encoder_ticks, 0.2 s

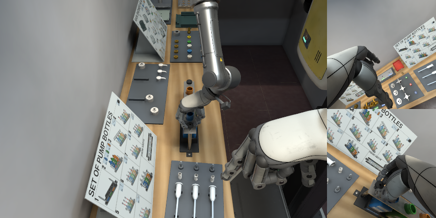R joints 107 9 -116 99 -123 60 -50, 508 89 1008, 0 0 -100, 100 0 0, 19, tips 16 33 134, 26 67 135, 7 67 135, -11 47 60. L joints -12 83 54 127 91 -96 29, 414 538 1389, 0 0 -100, -100 0 0, 74, tips 9 10 133, 16 -112 134, 6 -47 80, -11 -44 72. Torso joints 900. Base. Camera 550 769 1760, 6 -71 -70, -100 -4 -4
3263,2145,726,3169,650,2734,1477,19,16,33,134,26,67,135,7,67,135,-11,47,60,1912,2991,2663,3488,3089,957,2374,74,9,10,133,16,-112,134,6,-47,80,-11,-44,72,900,0,0,2048

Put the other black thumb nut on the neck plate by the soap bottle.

3238,2147,738,3163,634,2753,1464,4,14,41,132,26,63,135,7,64,134,-11,47,60,1912,2992,2662,3489,3088,958,2374,74,9,10,133,17,-113,135,6,-47,81,-11,-44,72,901,0,0,2048
